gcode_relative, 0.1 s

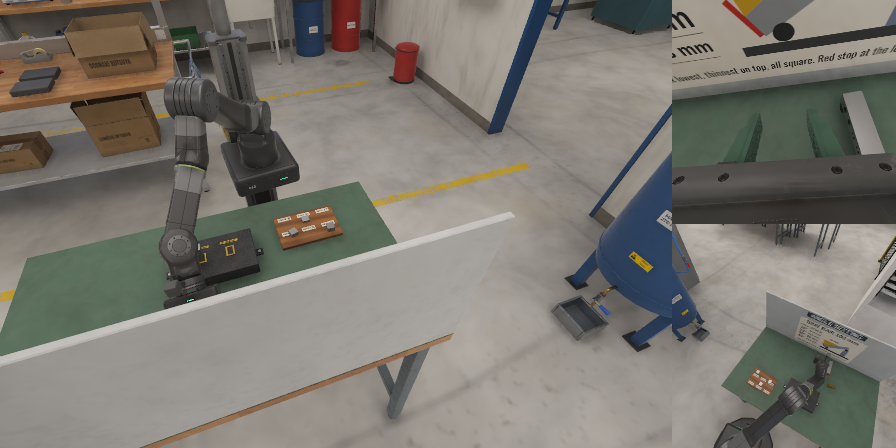R 821 -323 102, 75 -3 -67, -10 -99 -7, 47. Base. Camera 1233 -199 816, -63 29 -72, 42 91 -1

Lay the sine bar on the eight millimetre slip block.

G91 G1 X-5.3 Y-20.4 Z-6.0 A-0.6 B2.4 C1.0 S46.7
